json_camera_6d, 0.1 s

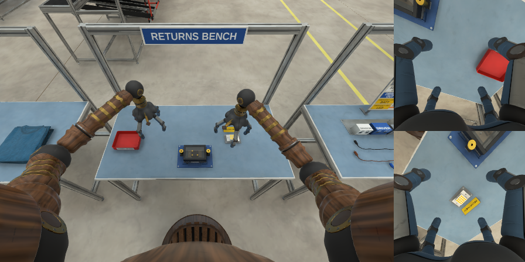R 207 4 970, -7 56 83, 3 -83 56, 162, tips 0 -93 179, 88 0 179, 0 88 179, -88 0 179. L -283 -39 986, 3 56 83, -37 78 -51, 162, tips 0 93 179, 89 0 179, 0 -89 179, -89 0 179. Base. Camera 1025, 0 -56 -83
{"right": {"position": [0.207, 0.004, 0.970], "rotation": [-0.997, -0.062, -0.038, 0.030, -0.829, 0.559], "gripper": 0.162, "thumb": [0.000, -0.093, 0.179], "index": [0.088, 0.000, 0.179], "middle": [0.000, 0.088, 0.179], "ring": [-0.088, 0.000, 0.179]}, "left": {"position": [-0.283, -0.039, 0.986], "rotation": [0.927, 0.293, -0.234, -0.374, 0.777, -0.507], "gripper": 0.162, "thumb": [0.000, 0.093, 0.179], "index": [0.089, 0.000, 0.179], "middle": [0.000, -0.089, 0.179], "ring": [-0.089, 0.000, 0.179]}, "base": [0.000, 0.000, 0.000]}

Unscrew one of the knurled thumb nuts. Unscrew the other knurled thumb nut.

{"right": {"position": [0.193, 0.017, 0.976], "rotation": [-0.981, -0.193, 0.032, 0.178, -0.809, 0.560], "gripper": 0.146, "thumb": [0.000, -0.086, 0.179], "index": [0.077, 0.000, 0.179], "middle": [0.000, 0.077, 0.179], "ring": [-0.077, 0.000, 0.179]}, "left": {"position": [-0.258, -0.017, 0.992], "rotation": [0.878, 0.367, -0.308, -0.475, 0.747, -0.465], "gripper": 0.146, "thumb": [0.000, 0.086, 0.179], "index": [0.078, 0.000, 0.179], "middle": [0.000, -0.078, 0.179], "ring": [-0.078, 0.000, 0.179]}, "base": [0.000, 0.000, 0.000]}
